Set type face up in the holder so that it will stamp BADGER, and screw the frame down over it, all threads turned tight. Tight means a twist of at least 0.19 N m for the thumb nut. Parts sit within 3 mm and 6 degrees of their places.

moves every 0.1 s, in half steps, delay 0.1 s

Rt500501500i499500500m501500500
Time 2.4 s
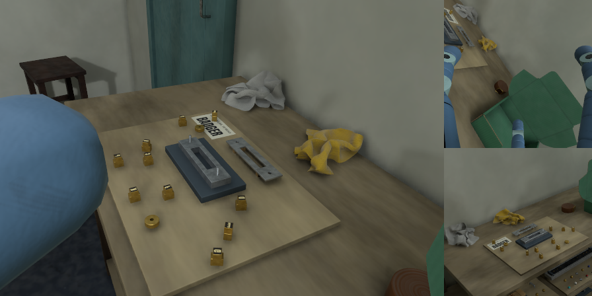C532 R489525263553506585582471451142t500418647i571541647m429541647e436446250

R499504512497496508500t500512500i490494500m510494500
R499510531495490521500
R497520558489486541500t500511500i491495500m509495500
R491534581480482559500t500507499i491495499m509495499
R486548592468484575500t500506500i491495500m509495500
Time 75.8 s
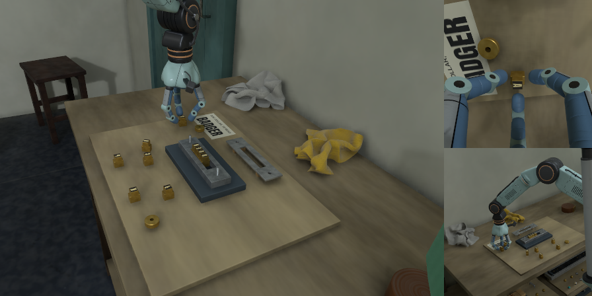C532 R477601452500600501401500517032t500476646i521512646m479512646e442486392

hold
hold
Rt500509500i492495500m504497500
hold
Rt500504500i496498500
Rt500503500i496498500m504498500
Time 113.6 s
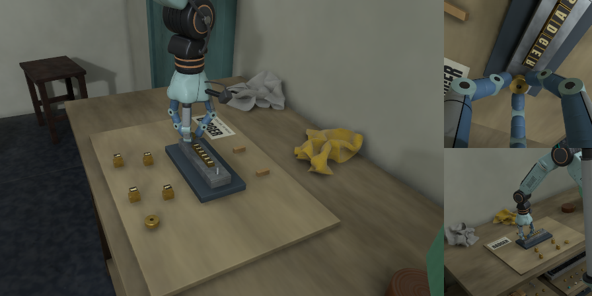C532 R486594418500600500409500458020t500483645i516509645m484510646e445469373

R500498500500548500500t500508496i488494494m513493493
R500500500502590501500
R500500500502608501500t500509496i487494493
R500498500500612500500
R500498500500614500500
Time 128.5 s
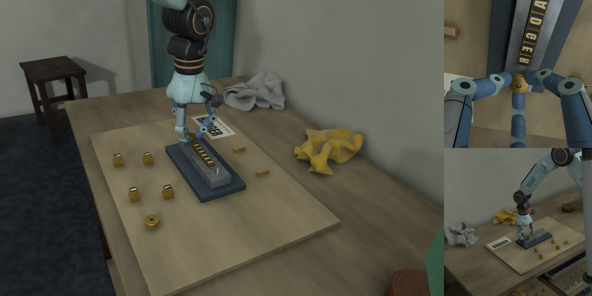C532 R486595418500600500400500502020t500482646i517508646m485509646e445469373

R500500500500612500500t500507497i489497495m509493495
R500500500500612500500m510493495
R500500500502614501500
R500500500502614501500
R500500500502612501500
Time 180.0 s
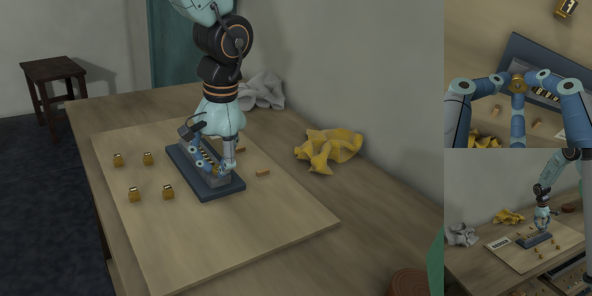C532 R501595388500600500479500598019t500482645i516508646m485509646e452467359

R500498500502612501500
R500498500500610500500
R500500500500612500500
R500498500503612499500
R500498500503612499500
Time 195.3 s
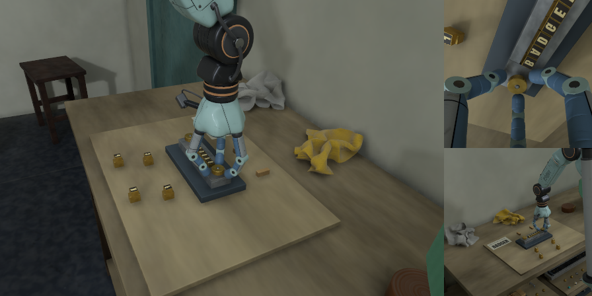C532 R501595388500600500591500542033t500475647i522512646m479513647e452467359

R500498500500500500500
hold
R500500500
Rt500505500i491495500m509495500
hold
Rt500505500i496498500m505497500
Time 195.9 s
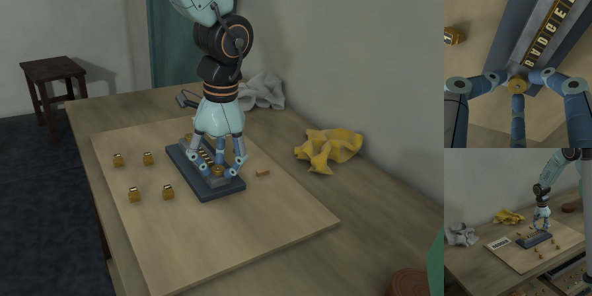C532 R501595388500600500591500542024t500479647i517509647m483510647e452467359

Rt500505500i496498500m500500499
Rt500501500i498499500m502498499
Rt500507497i489494495m512493495
Rt500513493i481489489m521488489
Rt500512494i483490490m519489490
R500500500500508500500t500511495i485492491m517490491
R500500500500524500500t500510495m516491491
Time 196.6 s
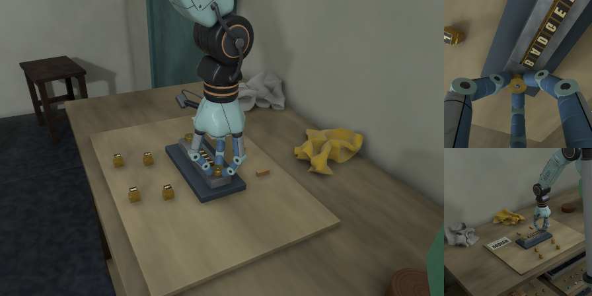C532 R501595388500600500592500540019t500482646i514508647m485509647e452467359

R500502500500534500500
R500502500500536500500m515490491
R499502502502536501500t500513494i481493490m516487490
R499502502502538501500t500515492i477492487m519484487
R500502500500530500500t500518491i474492485m521481484
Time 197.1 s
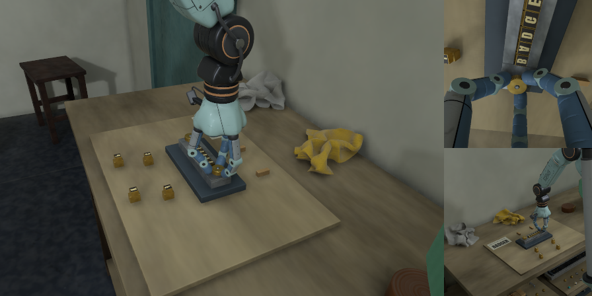C532 R502595388500600500600500507018t500482646i515504646m487512646e453467359

Ri474494485m520480484
Ri473495485m519479484
Ri473496486m519478485
hold
R498500499500510500500i473498486m518477485
R498500499500524500500
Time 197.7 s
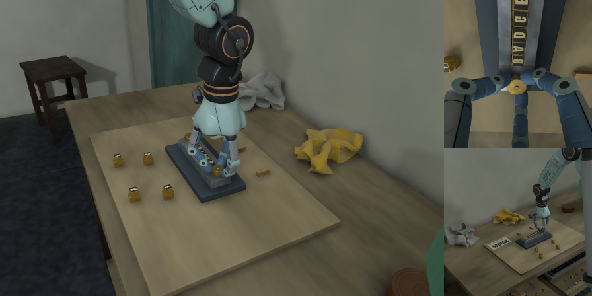C532 R502595389500600500600500499018t500482646i515503646m488513646e452467359

R498500499502532501500i472499485m517475484
R498500499502534501500
R498502499500536500500i475494486m516474485
R498502499500538500500t500517491i476494486m515473485
R497500498500536500500
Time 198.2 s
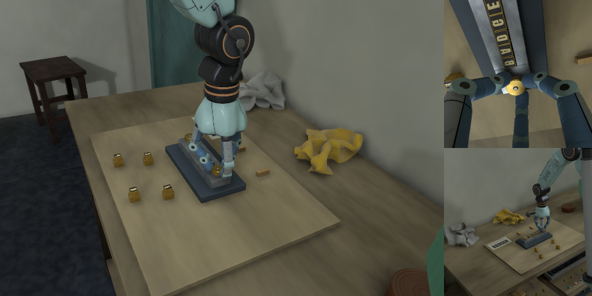C532 R502595389500600500595500469017t500482646i511507645m488514646e453467359

R495500497500536500500i479496488m514471485
R494500498500528500500i485491490m513471485
R494500498501516503500
Ri488486491
R494502501500502500500
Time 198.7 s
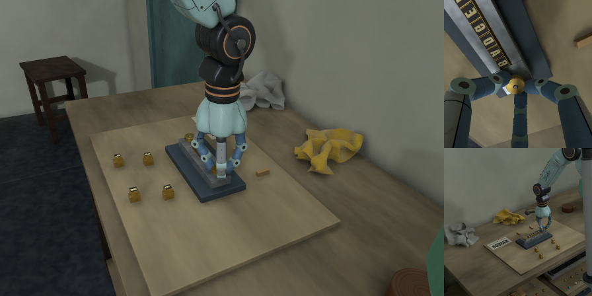C532 R502595388499600500587501451017t500481646i505513644m488511646e453468359

Rt500519491i490485492
hold
Rt500510495i494493496m508486493
Rt500500499i499500500m501500500
Rt500498500i501501500m498501500
R496500502t500496500i503502500m496501500
Rt500493500i509501500m491501500
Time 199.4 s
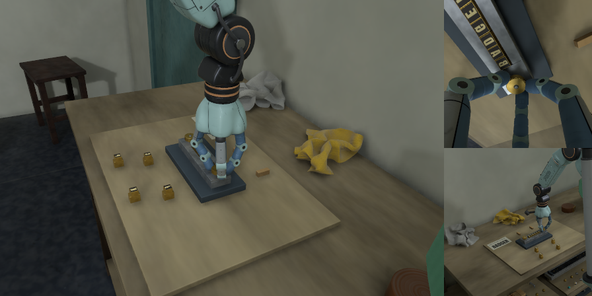C532 R502595388500600500587500451022t500479646i507515645m488514646e453467359

Rt500496501i512502501m490501500
Rt500499500i513501501m490500500
Ri509497501m496499500
Ri504496501
Rm501499500
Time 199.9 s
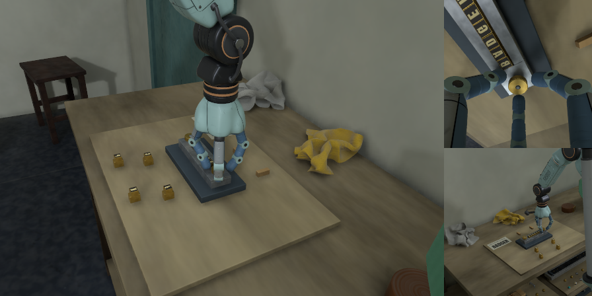C532 R501595388500600500587500451036t500475646i522515646m477514646e452467359

R499488502500496500500
R498466503500492500500
R492458516500470500500
R479470534500434500500
R473486547498410499500
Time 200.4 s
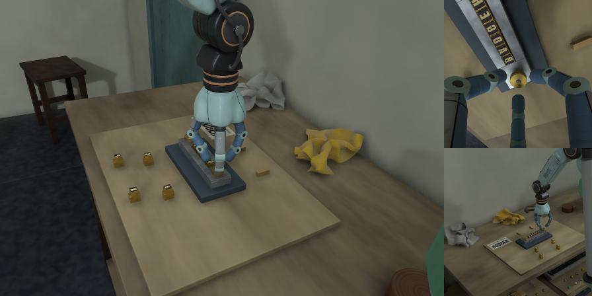C532 R500589391500600500594500467035t500475646i522513647m478513646e448464359

R471496553498404499500
R471500553499402502500
R471500553499400502500
R471500553500400500500
R469502554498398499500
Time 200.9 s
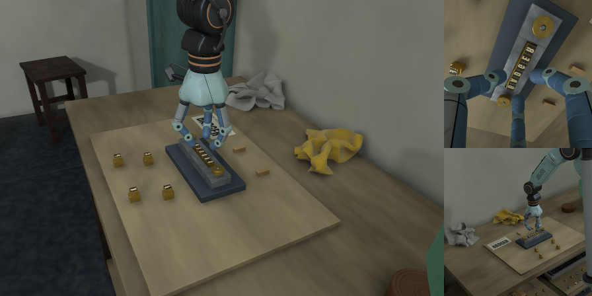C532 R492588405500600500584500555035t500475646i522513647m478513646e445464366

R470502552498400499500
R471500553500402500500
R476506542500418500500
R485520526500448500500
R494522513500476500500
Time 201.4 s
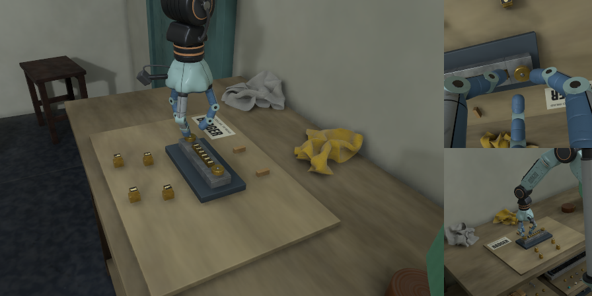C532 R485589417501600500515500599035t500475646i522513647m478513646e443466372

R499512504
R500502500
hold
hold
R504506498
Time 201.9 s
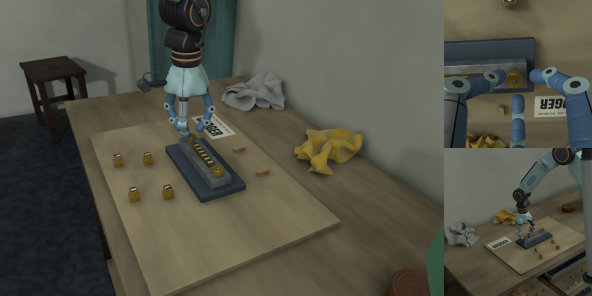C532 R484591418500600500508500600035t500475646i522513647m478513646e443467373

R506512494
R505516496
R501518498
R500512500
hold
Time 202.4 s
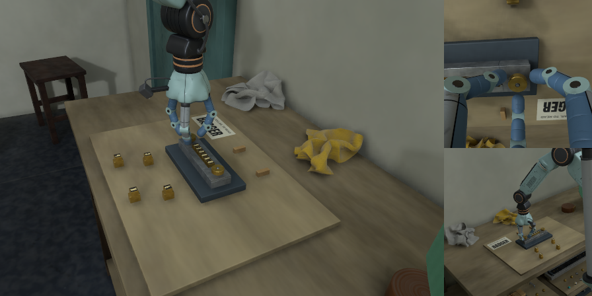C532 R485595418500600500509500600035t500475646i522513647m478513646e445469374

hold
Rt500505500i495497500m504497500
Rt500502500i498499499m502499500
Rt500507497i490494495m510494496
Rt500504500i496497500m504498500
Rt500503501i498499501
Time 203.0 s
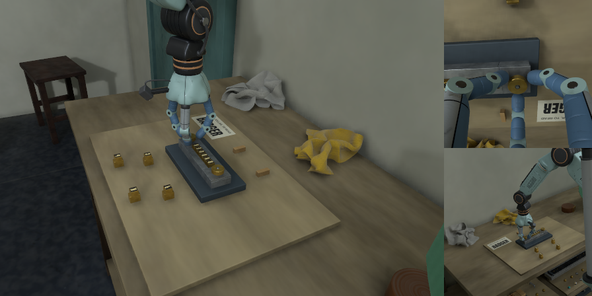C532 R485595418500600500509500600023t500480645i516510644m483510645e445469374

Rt500499501i501500501m501499500
Rt500506496i490495494m511493494
Rt500514492i482489488m520488487
R500502500500502500500t500511494i486492492m516490491
R500500500500516500500i488494494m514491492
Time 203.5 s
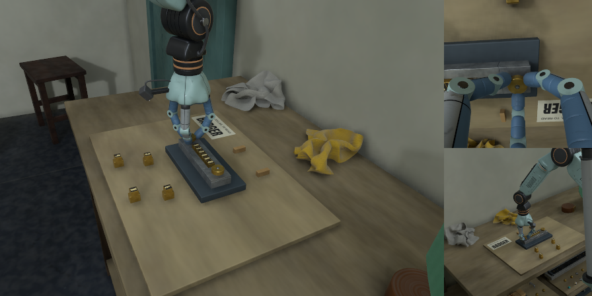C532 R485595418500600500509500600019t500482645i515507644m484510645e445469374

R500500500502530501500t500509496
R500500500502536501500
R499500497500538500500i487496494
R498502499500536500500t500511494i484495492m514487490
R500500500500534500500t500513493i481495490m516484488
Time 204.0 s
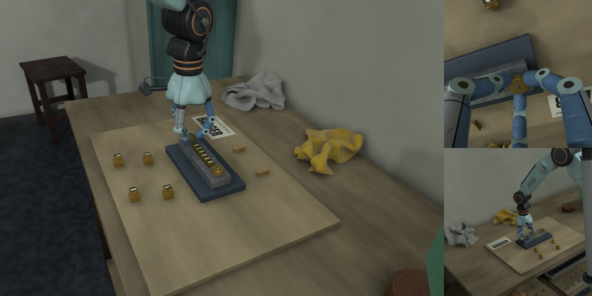C532 R485595418500600500540500592019t500483644i516506644m486512645e445469374

R500500500500522500500t500514492i479494488m518483486
Rt500514493m518483487
Ri479495489
Rm517482487
R498500499500504500500
R498500499500516500500i478496489
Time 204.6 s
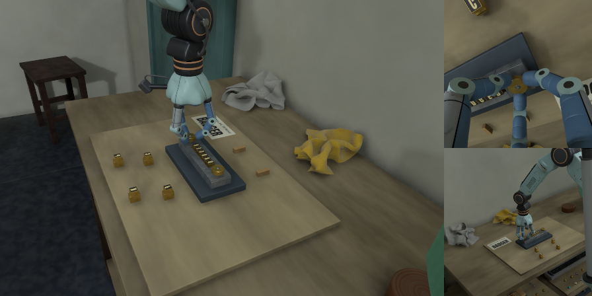C532 R485595418500600500549500587018t500483644i515506644m486511644e445469374

R498500499500528500500
R500500500500534500500i478497489m517481487
R500500500502536501500
R498500499502536501500
R498500499500536500500m516480487
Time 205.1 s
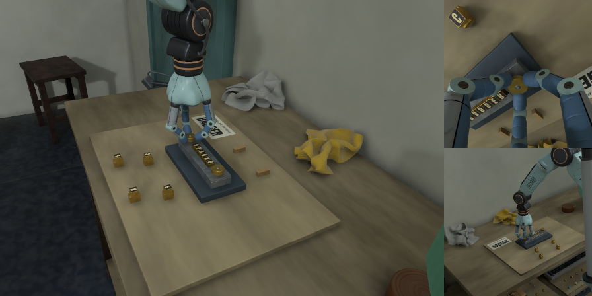C532 R485595418500600500572500569018t500483644i515507644m486511644e445469373

R498500499500536500500
R498500499500532500500
R500500500500522500500
Ri478498489m516478486
R499500497
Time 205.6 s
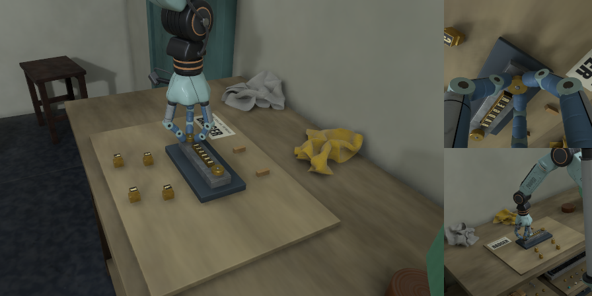C532 R485595418500600500586500552018t500483644i514506644m486512645e445470374

Ri479500490m515478486
Rt500511495i486496493m515485490
R499498497t500504498i494500498m504494497
R499494497t500499500i501500500m499500500
R501490498t500497500i502502500m497501500
R501488498500494500500m498500500
R501492498500464500500
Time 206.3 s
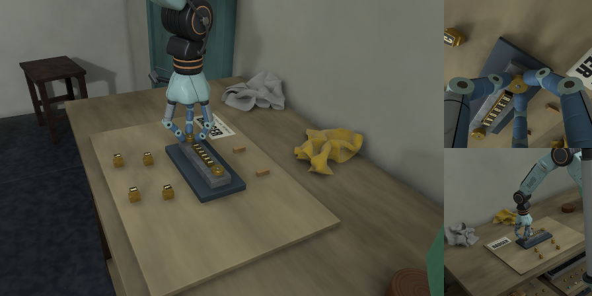C532 R485594418500600500585500552023t500481644i517507645m484513645e445469373

R500498500500434500500i502502501m498500501
R502500501498420499500t500497501i503503501m497500501
R500500500498418499500t500496502i504504502m496500502
R500506500498416499500m496500501
R500512500498422499500
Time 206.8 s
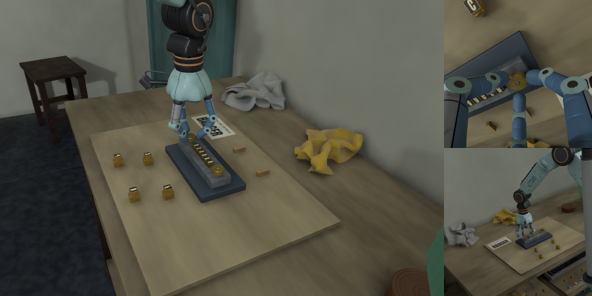C532 R485593418500600500537500593030t500477646i520510646m481513646e445469373

R500510500500452500500
Rt500499500i501501500
hold
hold
Rt500510500i491495500m509494500
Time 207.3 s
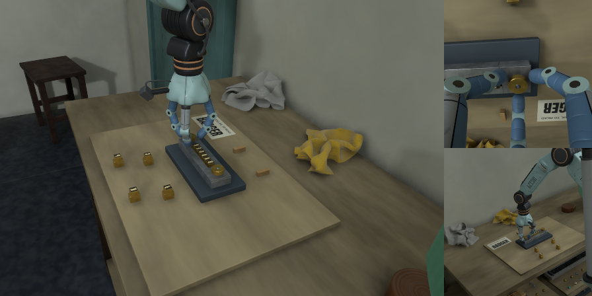C532 R485595418500600500509499600034t500475646i522512646m479513646e445469373

Rt500505499i494497498m506496498
Rt500503500i497499500m503498500
Ri499500500
Rt500508497i491495496m510494496
Rt500516493i481489490m519489489
Rt500520490i476486484m525485484
